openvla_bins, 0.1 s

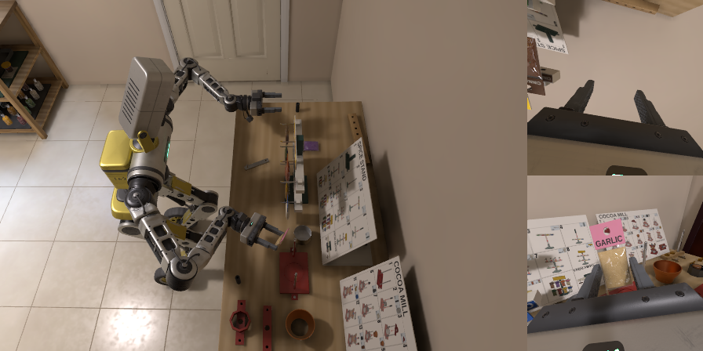R 50 229 1308, 89 38 -26, -45 67 -58, 49. L 66 -315 1598, 100 0 -7, 3 -84 54, 72. Base. Camera 1402, -4 -54 -84

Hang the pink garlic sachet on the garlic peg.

125 110 134 129 128 114 111 128 128 128 128 128 128 168 128 128 128
